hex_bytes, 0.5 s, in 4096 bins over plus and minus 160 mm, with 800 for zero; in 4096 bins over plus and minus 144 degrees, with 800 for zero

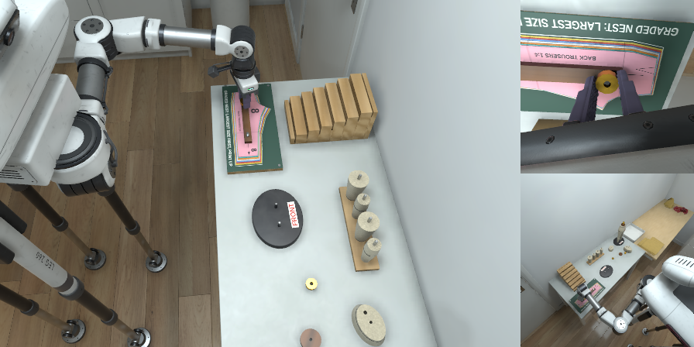R -41 952 844, 0 100 0, -38 0 93, 27. Base. Camera 1010, 1 85 52, 100 -1 0

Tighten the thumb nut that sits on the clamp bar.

80080080080180182F9F3800800800
